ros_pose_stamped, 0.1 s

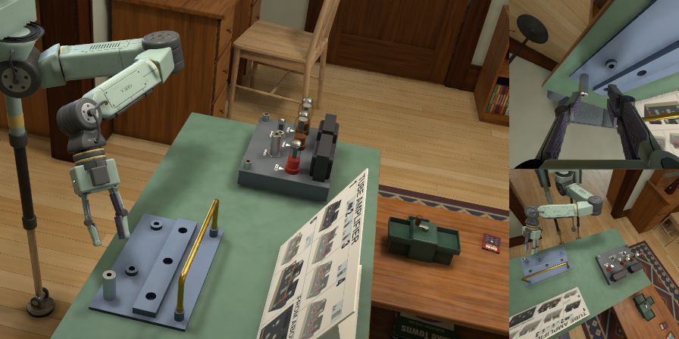R 629 -364 113, 45 -44 -77, 70 71 0, 44. Base. Camera 1063 -1277 960, -14 82 -55, 97 24 11
pose: {position: {x: 0.6294, y: -0.3639, z: 0.1126}, orientation: {x: 0.357, y: 0.872, z: -0.126, w: 0.311}}
gripper: {position: 0.0444}
base: {forward: 0.0000, left: 0.0000, turn_left: 0.000}

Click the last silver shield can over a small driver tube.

pose: {position: {x: 0.6299, y: -0.3953, z: 0.1022}, orientation: {x: 0.377, y: 0.860, z: -0.139, w: 0.316}}
base: {forward: 0.0001, left: -0.0001, turn_left: 0.000}
